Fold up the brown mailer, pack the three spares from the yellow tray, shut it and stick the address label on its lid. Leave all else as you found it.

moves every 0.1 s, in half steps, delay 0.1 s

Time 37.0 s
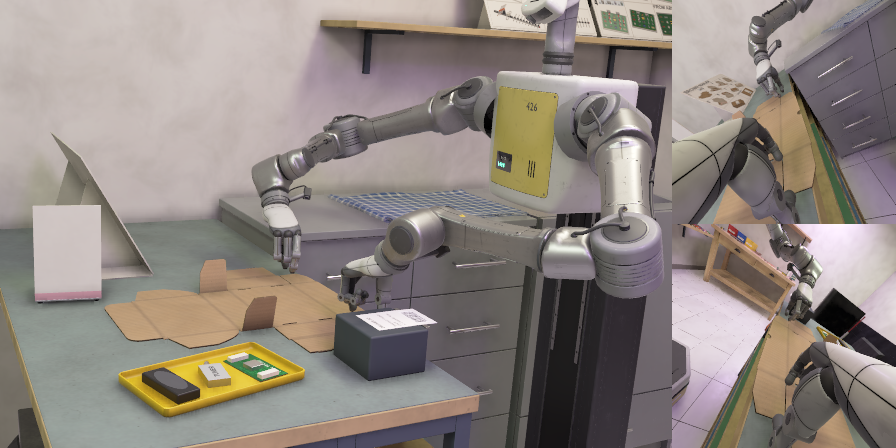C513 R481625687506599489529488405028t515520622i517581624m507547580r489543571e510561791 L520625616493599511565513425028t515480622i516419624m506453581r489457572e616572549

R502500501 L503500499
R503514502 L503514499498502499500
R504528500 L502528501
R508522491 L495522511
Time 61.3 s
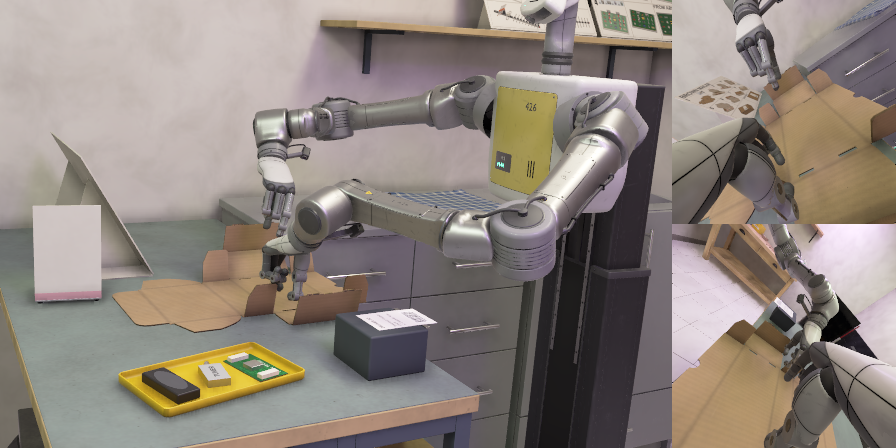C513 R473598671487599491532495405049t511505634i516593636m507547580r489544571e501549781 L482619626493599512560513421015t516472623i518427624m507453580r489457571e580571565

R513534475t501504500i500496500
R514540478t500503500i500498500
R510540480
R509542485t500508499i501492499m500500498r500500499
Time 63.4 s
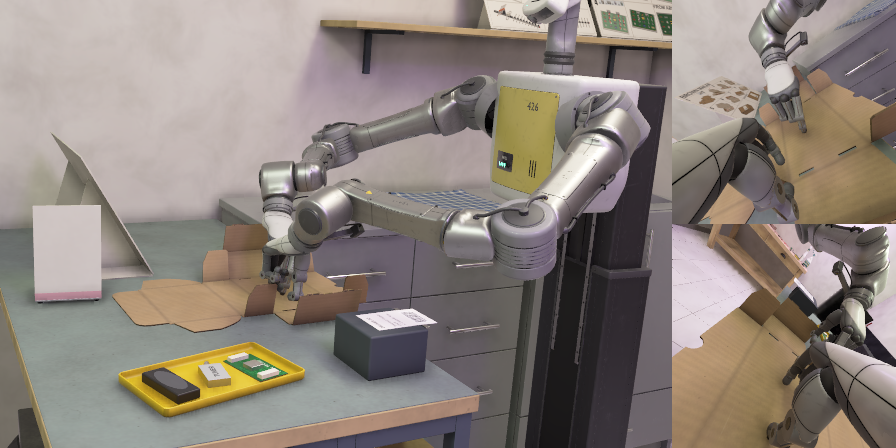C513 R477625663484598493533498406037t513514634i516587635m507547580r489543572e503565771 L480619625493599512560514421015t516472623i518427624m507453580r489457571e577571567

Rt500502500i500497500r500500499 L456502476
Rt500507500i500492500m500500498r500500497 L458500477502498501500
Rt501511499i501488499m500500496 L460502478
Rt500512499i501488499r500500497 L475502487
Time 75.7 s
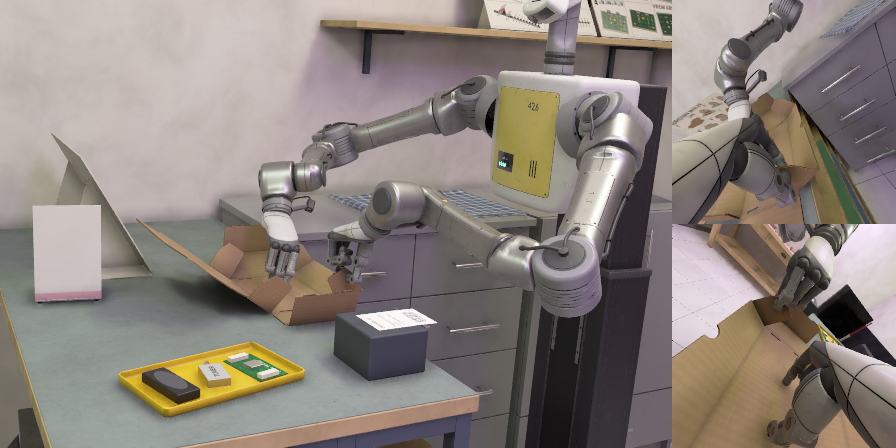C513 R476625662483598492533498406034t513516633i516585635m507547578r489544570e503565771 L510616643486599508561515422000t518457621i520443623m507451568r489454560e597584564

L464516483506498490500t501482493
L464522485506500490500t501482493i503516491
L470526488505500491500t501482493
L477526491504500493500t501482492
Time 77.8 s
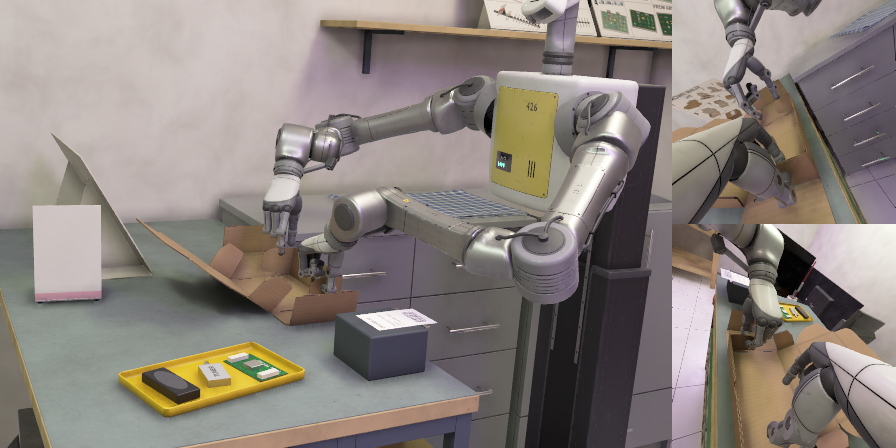C513 R481605672511599501463505407036t513515634i517587635m507547580r489544571e505560781 L499620638497599514563513423000t518457621i520443623m507451568r489454560e589580565

R513504517516558477500 Lt502482493
R513510517518558478500 Lt502482493
R514510516518558478500 Lt502482493
R516512517517558480500 Lt502482493
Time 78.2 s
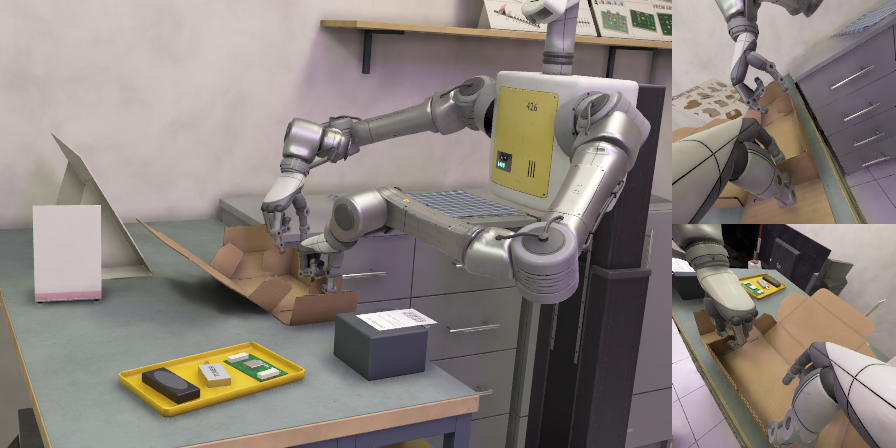C513 R483606676526596503433521428036t513515634i517587635m507547580r489544571e504561780 L499620638497599514563513423000t518457621i520443623m507451568r489454560e589580565

R512510515515550483500 Lt502482493
R508506510511528490500 Lt502482493
Lt502482493
Lt502482493
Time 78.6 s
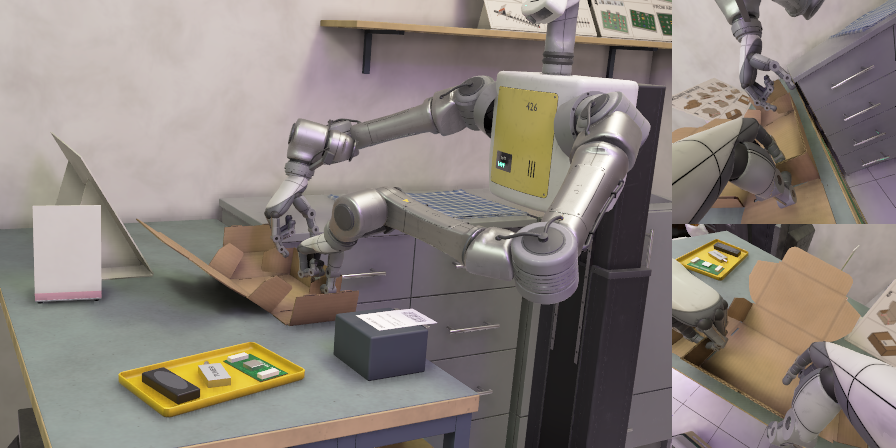C513 R486608678539592501417535456036t513515634i517587635m507547580r489544571e504563777 L499620638497599514563513423000t518457621i520443623m507451568r489454560e589580565

Lt502482493
R502498501500500500500 Lt502482493
R500500500 Lt502482493
R498522496500504500500 Lt502482493
R495548492500510500500 Lt502482493
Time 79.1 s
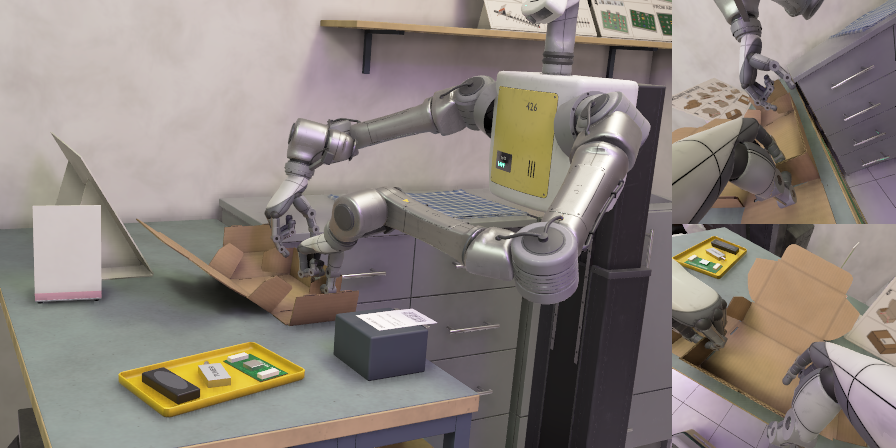C513 R486608678539592502417536457036t513515634i517587635m507547580r489544571e504563777 L499620638497599514563513423000t518457621i520443623m507451568r489454560e589580565

R494558491 Lt502482493
R492554490 Lt502482493
R493546493 Lt502482493
R493538496e504514490 Lt502482493
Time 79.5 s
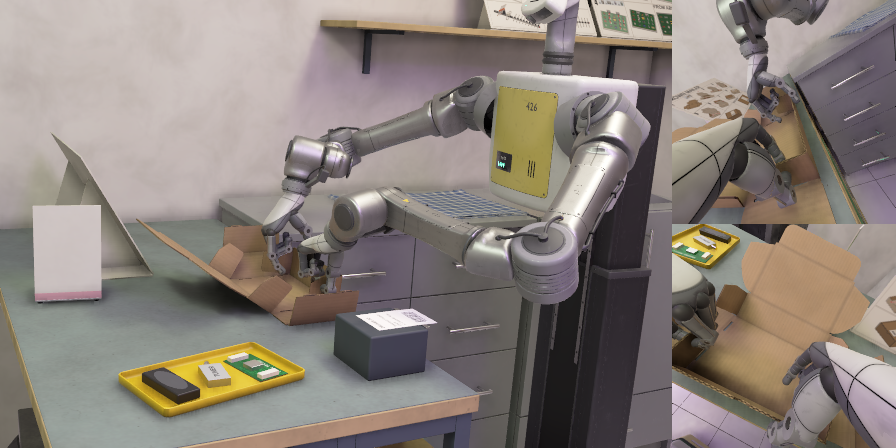C513 R484620676539592501416536461037t513514634i517587635m507547580r489544571e506570774 L499620638497599514563513423000t518457621i520443623m507451568r489454560e589580565

R497524498 Lt502482493
R500510500 Lt502482493
Ri499503501 Lt502482492
Rt500504500i499504501 Lt502482492
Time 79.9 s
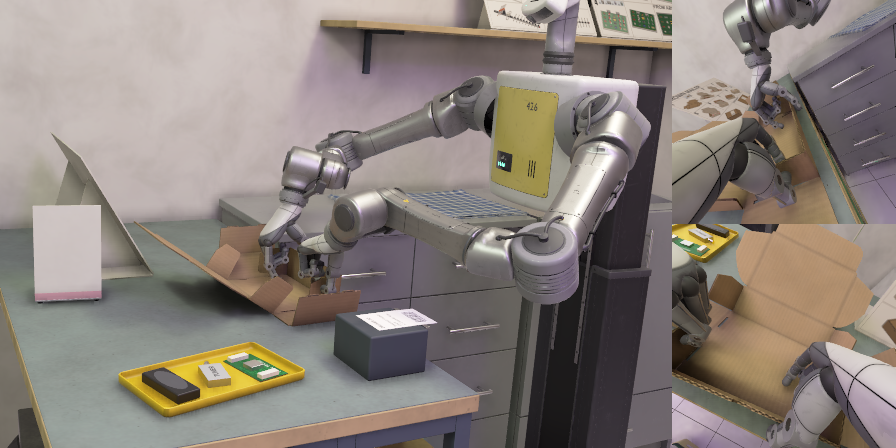C513 R483623675538592500415535461038t512512634i517584635m507547580r489544571e506570773 L499621638497599514563513423000t518457621i520443623m507451568r489454560e589580565

Ri500505501 Lt502485494i502514492
Rt501505501i500506501 Lt501494498i501506497
Rt501506501i500507501 L505506503t500501500i500500501
Ri499508501 Li500499500
Rt501507500 L503500502t500501500
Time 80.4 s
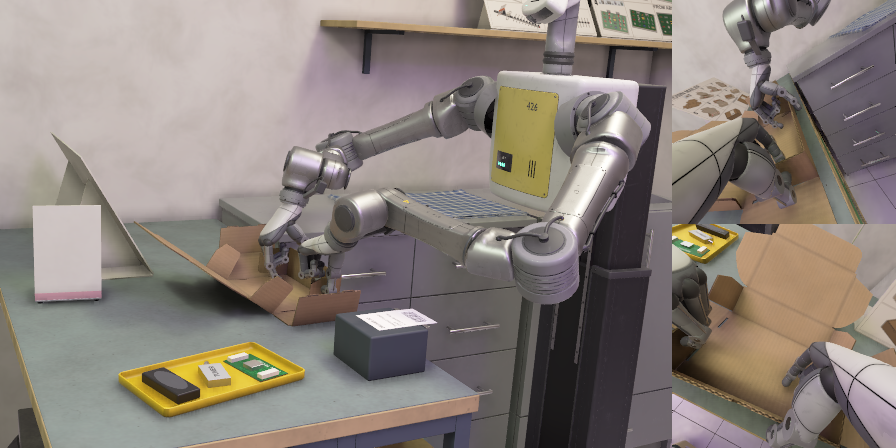C513 R483623675538593500415535460037t512512634i516584635m507547580r489544571e506571774 L500621638497599514563513423000t518459621i520442624m507451568r489454560e589581565

Rt501507500i499509500 L504474490t500501500i500499499
Rt501507500 L506446475t500502500i500498500
Rt501507500i499510500 L512440453500496504500t499506500i499492500m500501502r500501502
Rt501507500 L516456435499494509500t498509500i498489500m500501506r500501505
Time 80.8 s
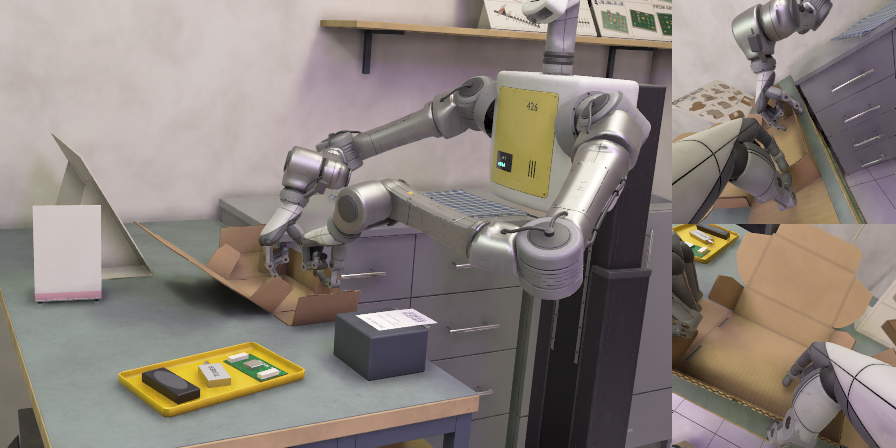C513 R483623675538593500415534460036t512513634i516584635m507547580r489544571e506571774 L501614635496599514563513423000t518460621i520440623m507451568r489454560e590578563

R502510501t501507500i499510500 L519480423499492509500t499507501r500501506
Ri499511500 L519498420499492509500m499500507r500501506
Ri500511500 L516518432499494506500m499500506r500501505
Ri500512500 L510534452500496504500i500500501m500500506r500502505
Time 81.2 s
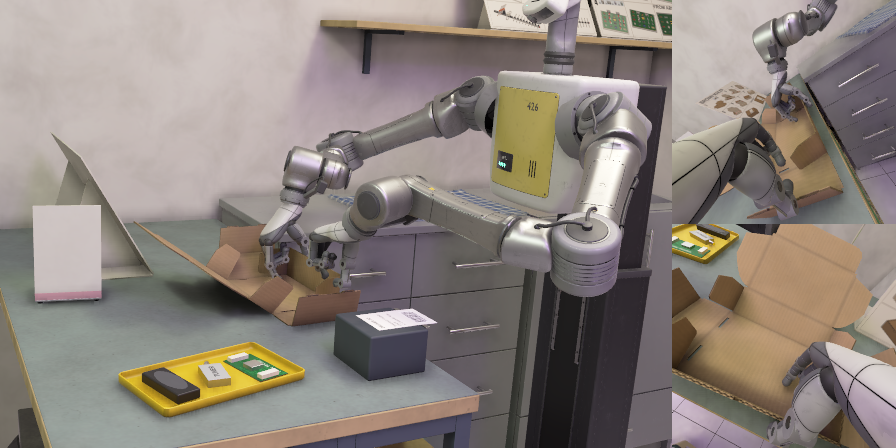C513 R483623675538593500415534460035t513515634i516585635m507547580r489544571e506571774 L504611619489598513566517427010t517468622i518430623m507453575r489455567e601574555

L503528476r500501503
Ri500512500 Lm500500502
Ri500513500
L499500502
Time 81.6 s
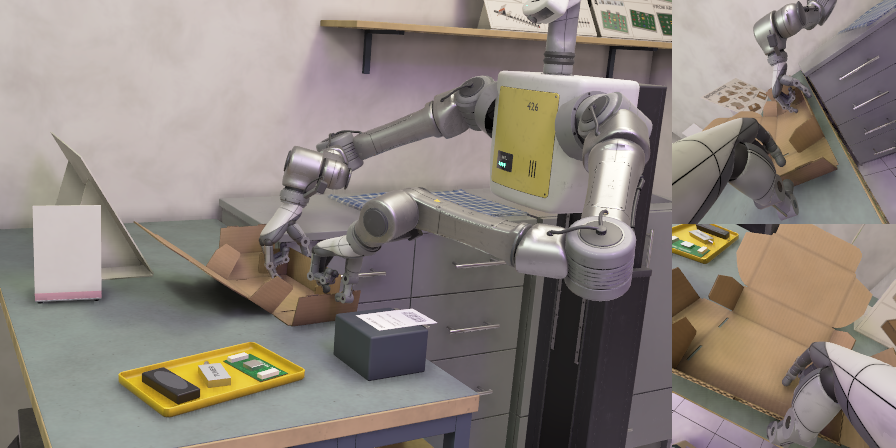C513 R483623676538593500415534460035t513515634i517585635m507547580r489544571e506571774 L505615615487598513567518428010t517468622i518430624m507453580r489457571e606574553

Ri499514500
L501516503500496500500
Ri499515500 L502532508500492500500t500499500i499501500
L502530508t501495500i500505500
Ri499516500
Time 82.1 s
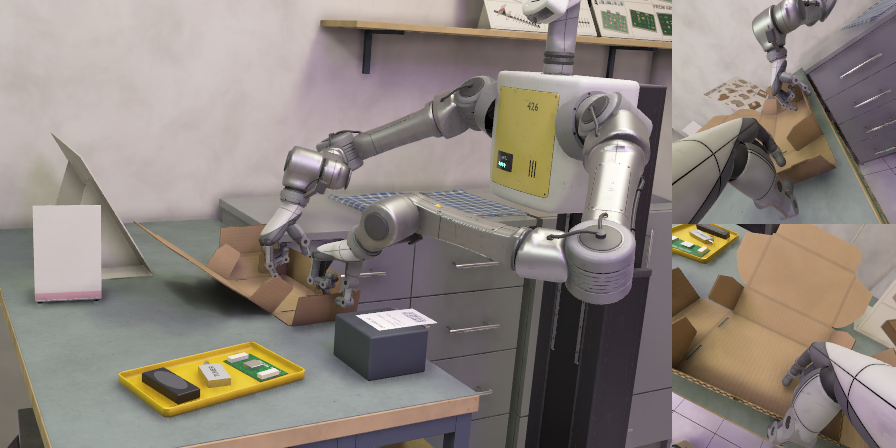C513 R483623675538593500415534460035t513515634i516585635m507547580r489544571e506571774 L505618615487598513569518430010t517468622i518430624m507453580r489457571e607577555

Lt501495500i501506500
Rt501504500 Lt501495500i501506500
Rt501504499i500517499 Lt501495500i501506500
Lt501495500i501506500
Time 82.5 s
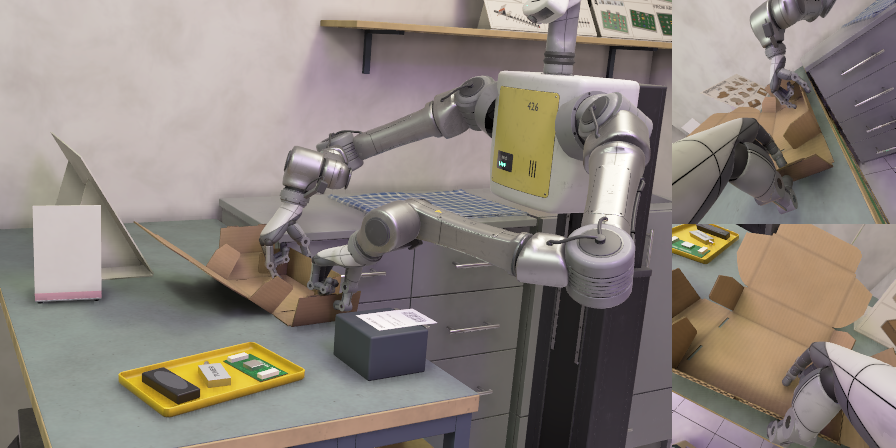C513 R484623675538593500415534460034t513515634i516585636m507547580r489544571e506571774 L505620616487598513569518430001t518462622i519436624m507453580r489457571e607578555

Ri500518499 Lt501495500i500506499
Rt500502500 Lt500499500i500502499
L498492503497500498500t501495497i501505496m500500499r500500499
Ri499519499 L495480509493498496500t501489495i502510494m500500496r500500497
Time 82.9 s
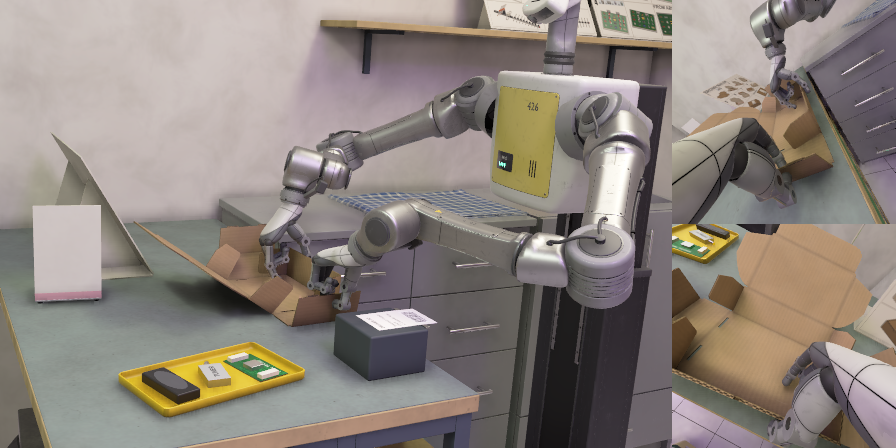C513 R483623676538593500415534460033t513516633i516585635m507547580r489544571e506571774 L505620616487598513569518430000t518458623i519441624m507453580r489457571e607578555

L490466517489498495500t501486493i502513492
Rt500502500i499520499 L484456526487500494500t501487494m500500497r500500497
Rt500502501 L479452534485500491500t501487495i503513493m500500497r500500497
Ri499521499 L477452542483500490500t501487495m500500497r500500497
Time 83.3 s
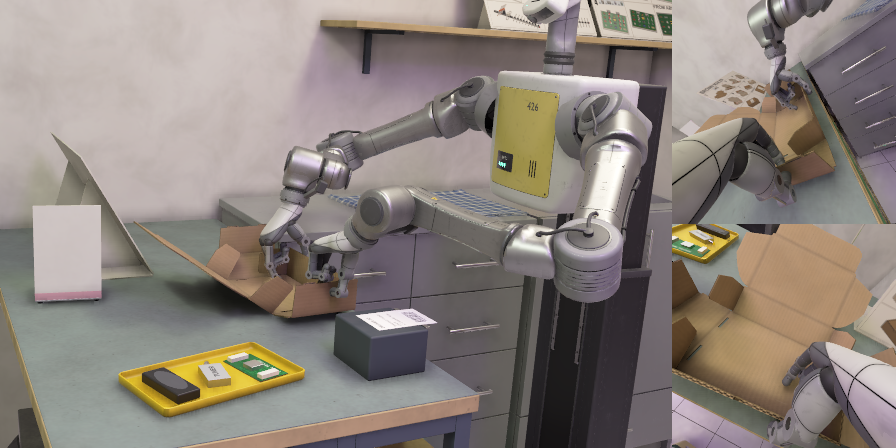C513 R483623675538593500415534460034t513516633i516585635m507547580r489544571e506571774 L503614619490599506570511430000t519457621i519442623m507453576r489456568e601575556

Rt500502501 L470458552483498490500t501487495m500500497r500500497
L467466557485498491500t501486494m500500497r500499497
Rt501504500i500521499 L465478561485498491500t501486494m500500497r500499497
L465486561485500491500t501486494m500500497r500499497
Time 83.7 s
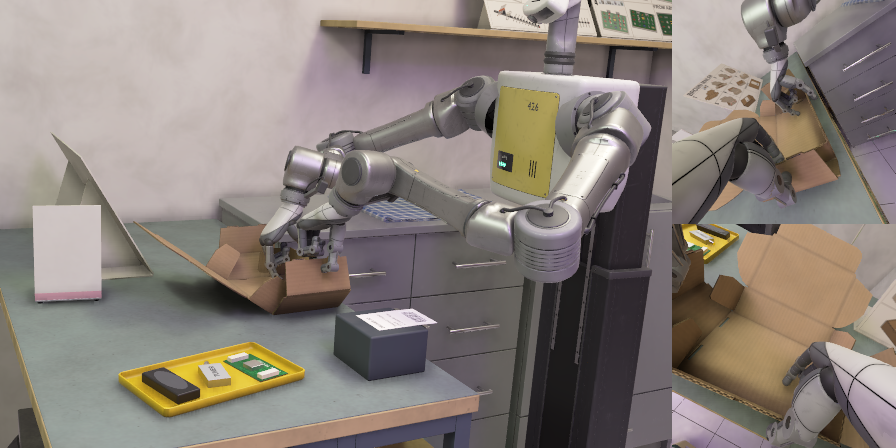C513 R484622676537593500415534460037t512513634i516586635m507547580r489544571e506571774 L498606628498600494571497430000t518458622i519442624m507453573r489456564e585570561

Rt501505500i500521499 L467496557485500491500t501486494i503514491m500500497r500499498
L471504551487498494500t501487496i502512493
Rt501504499i500522498 L484502530t500494498i501505497m500499500
L499494506t500500501i501500500m500500502r500501501
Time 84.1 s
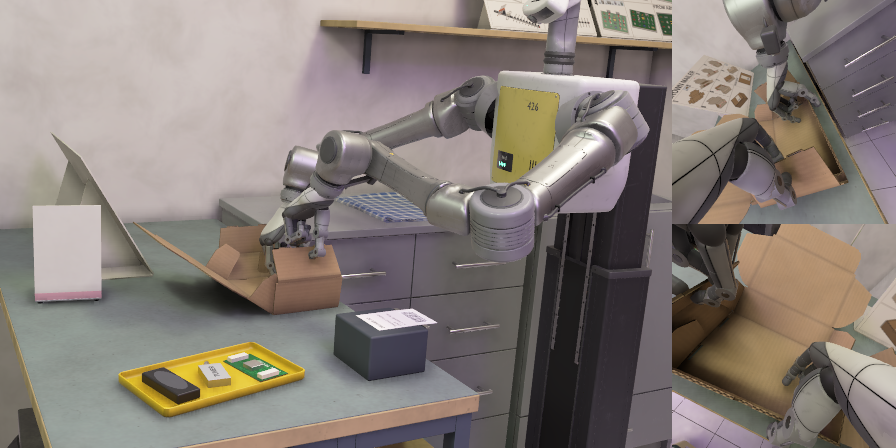C513 R484622676537593500415534460036t513514634i516586636m507547580r489544571e506571774 L492604638504598483571485431000t518459621i519441625m507453569r489455561e570566571

Rt501504499i499522498 L506476490505500503500
Ri499523498 L509458485507500504500t500501500i500499500
L513452482514496508500t500501499
L517458480519488514500t499502499i499497499
